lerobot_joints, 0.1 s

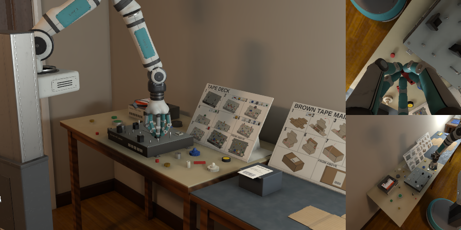R joints 39 45 113 -1 22 -10, 418 -296 919, 0 0 -100, 88 -48 0, 21, tips 0 -16 146, 12 -4 146, 12 16 145, -12 15 146, -12 -4 146. Torso joints 843. Base. Camera -980 -1398 1484, 78 57 -26, 59 -81 0
{"j1.pos": 39.4, "j2.pos": 45.0, "j3.pos": 113.2, "j4.pos": -0.9, "j5.pos": 21.9, "j6.pos": -9.8, "grip.pos": 13, "thumb_x.pos": 0.0, "thumb_y.pos": -16.1, "thumb_z.pos": 145.6, "index_x.pos": 11.9, "index_y.pos": -4.1, "index_z.pos": 145.9, "middle_x.pos": 11.9, "middle_y.pos": 15.7, "middle_z.pos": 145.4, "ring_x.pos": -12.3, "ring_y.pos": 15.5, "ring_z.pos": 145.6, "little_x.pos": -12.0, "little_y.pos": -4.2, "little_z.pos": 145.9, "t1.pos": 842.9, "forward.pos": 0.0, "left.pos": 0.0, "turn_left.pos": 0.0}

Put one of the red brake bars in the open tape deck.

{"j1.pos": 36.1, "j2.pos": 44.1, "j3.pos": 115.2, "j4.pos": 0.4, "j5.pos": 20.6, "j6.pos": 8.8, "grip.pos": 4, "thumb_x.pos": 0.0, "thumb_y.pos": -12.6, "thumb_z.pos": 143.6, "index_x.pos": 5.0, "index_y.pos": -4.5, "index_z.pos": 142.1, "middle_x.pos": 7.1, "middle_y.pos": 14.5, "middle_z.pos": 143.6, "ring_x.pos": -6.3, "ring_y.pos": 14.5, "ring_z.pos": 143.6, "little_x.pos": -4.0, "little_y.pos": -6.2, "little_z.pos": 142.9, "t1.pos": 842.9, "forward.pos": 0.0, "left.pos": 0.0, "turn_left.pos": 0.0}
